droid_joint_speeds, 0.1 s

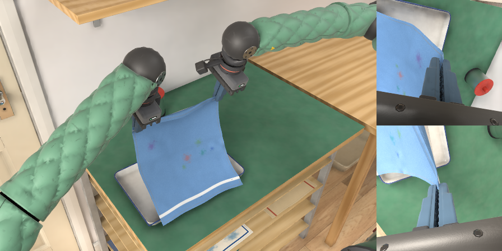R joints 103 34 -85 120 -95 94 -5, 672 -19 262, 34 0 -94, 94 -1 34, 2. L joints 91 56 -69 124 84 -100 -25, 675 236 272, 33 -1 -94, 94 -1 33, 2. Torso joints 530. Base. Camera 41 523 838, 63 -44 -64, -58 -82 -1

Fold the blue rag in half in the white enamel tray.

[-0.18, -0.04, -0.11, -0.24, -0.24, -0.15, -0.19, 1.00, -0.17, -0.09, -0.10, -0.24, -0.26, 0.17, -0.17, 1.00, 0.001, 0.000, 0.000, 0.00]
